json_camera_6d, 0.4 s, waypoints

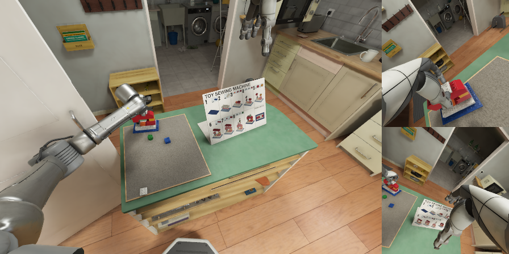R 168 -230 404, 0 67 74, -11 -74 67, 104, tips 9 -10 133, 25 112 135, 6 113 135, -11 113 131. L -270 -92 887, 6 66 75, 16 74 -66, 13, tips 16 -30 123, 18 -71 124, 7 -48 68, -11 -46 61. Base. Camera 736, 0 -67 -74
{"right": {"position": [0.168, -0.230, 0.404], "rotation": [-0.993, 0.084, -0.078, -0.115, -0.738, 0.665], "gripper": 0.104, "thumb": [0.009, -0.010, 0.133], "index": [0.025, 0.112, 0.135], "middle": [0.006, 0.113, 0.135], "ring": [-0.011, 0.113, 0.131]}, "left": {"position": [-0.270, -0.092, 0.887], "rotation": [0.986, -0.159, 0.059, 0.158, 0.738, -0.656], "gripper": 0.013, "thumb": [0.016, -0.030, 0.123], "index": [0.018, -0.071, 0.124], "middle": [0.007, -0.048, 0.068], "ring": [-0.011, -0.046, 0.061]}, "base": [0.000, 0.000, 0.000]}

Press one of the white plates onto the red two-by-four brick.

{"right": {"position": [0.168, -0.229, 0.404], "rotation": [-0.993, 0.084, -0.078, -0.115, -0.738, 0.665], "gripper": 0.104, "thumb": [0.009, -0.010, 0.133], "index": [0.025, 0.112, 0.135], "middle": [0.007, 0.113, 0.135], "ring": [-0.011, 0.113, 0.131]}, "left": {"position": [-0.270, -0.079, 0.898], "rotation": [0.986, -0.157, 0.061, 0.158, 0.735, -0.660], "gripper": 0.000, "thumb": [0.017, -0.038, 0.120], "index": [0.020, -0.063, 0.121], "middle": [0.007, -0.048, 0.068], "ring": [-0.011, -0.046, 0.061]}, "base": [0.000, 0.000, 0.000]}
